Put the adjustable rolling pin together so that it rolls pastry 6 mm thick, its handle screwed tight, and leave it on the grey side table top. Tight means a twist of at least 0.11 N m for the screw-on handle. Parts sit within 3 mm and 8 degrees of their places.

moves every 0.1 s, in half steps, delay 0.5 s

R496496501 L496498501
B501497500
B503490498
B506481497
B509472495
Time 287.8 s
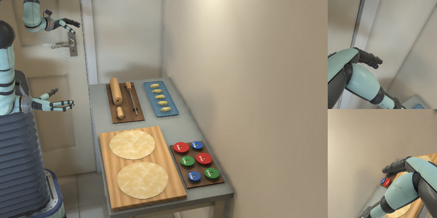C534 R414682526568500573573513432081t513490603i518589604m503589605e379611501 L399666656591540500500500400080t513510603i518411604m503411605e341597678

B511463494
B514455492
B516448491
B517443490
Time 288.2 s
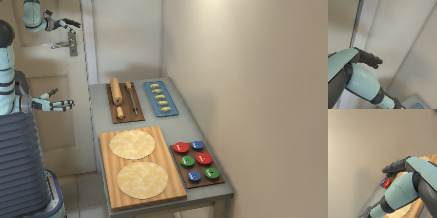C534 R415681525568500573572513432081t513490603i518589604m503589605e380611499 L401666655592540499499500400080t513510603i518411604m503411605e343597676

L500496498 B518439490
B519437490
B520436489
B520435489
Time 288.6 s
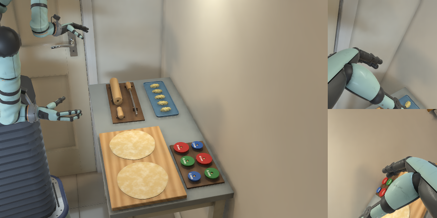C534 R426681508570500571571513431081t513490603i518589604m503589605e389611486 L415666639591540497497500400080t513510603i518411604m503411605e355597663

B519437489
B518441490
B516446491
B514452492
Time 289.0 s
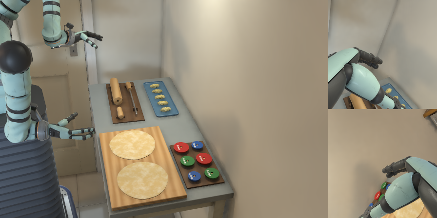C534 R443681483572500569569513429081t513490603i518589604m503589605e404611463 L435666614591541495494500400080t513510603i518411604m503411605e376597642

B513458493
B511467494
B507476496
B504485498
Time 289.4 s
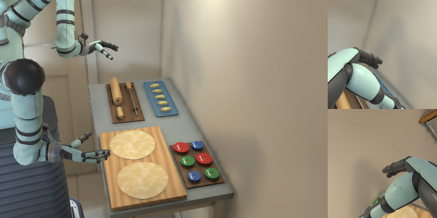C534 R458682458574500567566514426081t513490603i518589604m503589605e419611439 L455666588591541492491500400080t513510603i518411604m503411605e396597618

hold
R493494506
hold
hold
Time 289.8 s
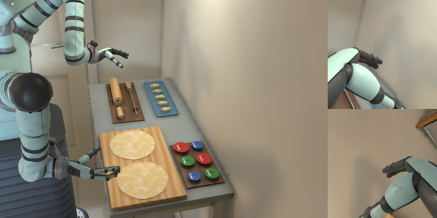C534 R467682442576500565565514425081t513490603i518589604m503589605e429611422 L467666572591541490489500401080t513510603i518411604m503411605e410597602

hold
hold
hold
hold
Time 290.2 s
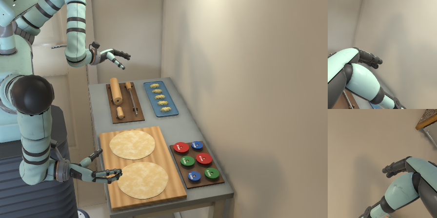C534 R468681440576500565565513425081t513490603i518589604m503589605e431611419 L467666571591540490489500401080t513510603i518411604m503411605e412597599

hold
hold
hold
L498502499497500503500
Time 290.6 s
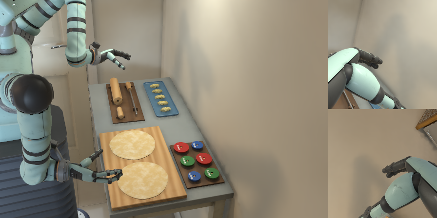C534 R469682440576500565565513425081t513490603i518589604m503589605e431611419 L468666570591541490489500401080t513510603i518411604m503411605e412597598

L499514494489498507500
L496530493481496513500e513520509
L493546487470494520500e515524517
L489558480459492527500e519536528
